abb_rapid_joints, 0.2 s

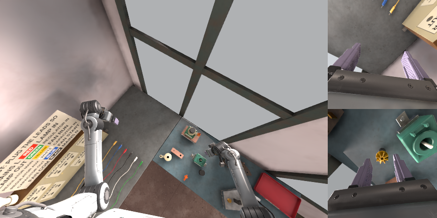R joints -1 19 -15 61 -30 -51 6, 337 -307 75, 0 0 -100, -56 83 0, 49. L joints -4 -1 19 104 2 -100 -21, 386 373 315, 0 0 -100, 0 100 0, 94. Torso joints 771. Base. Camera 215 9 1098, 36 6 -93, 16 -99 0
T_ROB_R: MoveAbsJ [-0.6,18.9,-14.8,60.9,-29.5,-51.4,5.8], vmax, fine, tool0;
T_ROB_R: g_MoveTo 49.3;
T_ROB_L: MoveAbsJ [-4.0,-1.1,19.5,103.8,1.8,-99.7,-21.2], vmax, fine, tool0;
T_ROB_L: g_MoveTo 94.0;
Set_torso [771.1];
Set_base [0.0,0.0,0.0];

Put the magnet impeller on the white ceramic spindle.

T_ROB_R: MoveAbsJ [0.6,18.5,-15.8,58.0,-28.1,-49.7,4.9], vmax, fine, tool0;
Set_base [0.1,0.0,0.0];
